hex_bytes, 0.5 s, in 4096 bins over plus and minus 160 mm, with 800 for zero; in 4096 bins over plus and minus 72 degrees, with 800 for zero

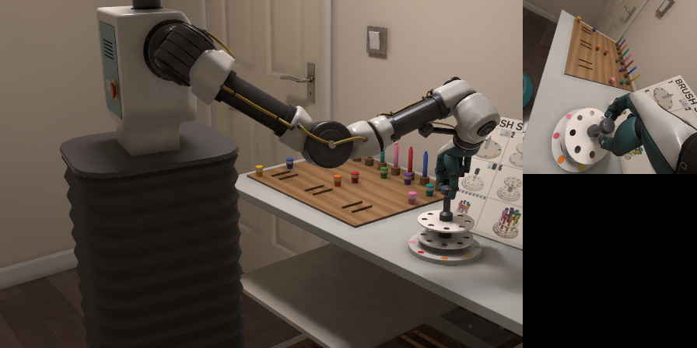R 411 538 1443, 0 100 0, -6 0 100, 34, tips 15 22 124, 23 71 125, 6 71 125, -10 41 66, -21 40 59. Base. Camera 691, -1 32 95, 100 3 0

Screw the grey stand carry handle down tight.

8087FD7FA7FB800780A608008008008008008008008008008008008008087F880C800800800
